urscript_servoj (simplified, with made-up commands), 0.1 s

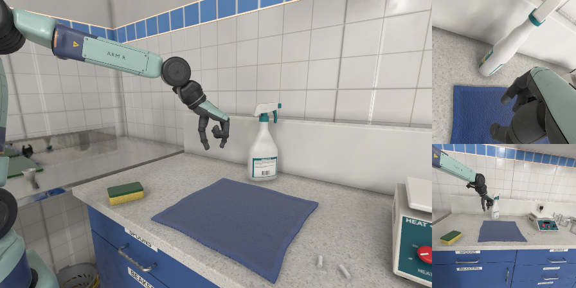R joints 67 -17 125 95 17 39 -5, 227 512 1042, 0 -1 -100, 51 86 -1, 19, tips 15 23 124, 15 71 125, 6 43 75, -10 40 66, -22 39 59. Camera 634 -13 1202, -59 77 -23, 80 61 -1
servoj([1.1608, -0.2999, 2.1792, 1.6517, 0.3026, 0.6842, -0.0897])
rq_move(204)
set_thumb([0.015, 0.023, 0.124])
set_index([0.015, 0.071, 0.125])
set_middle([0.006, 0.043, 0.075])
set_ring([-0.010, 0.040, 0.066])
set_little([-0.022, 0.039, 0.059])

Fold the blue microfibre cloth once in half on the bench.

servoj([1.3521, -0.3858, 2.3361, 1.6370, 0.5954, 0.6416, -0.4904])
rq_move(203)
set_index([0.015, 0.072, 0.125])
set_little([-0.021, 0.039, 0.059])
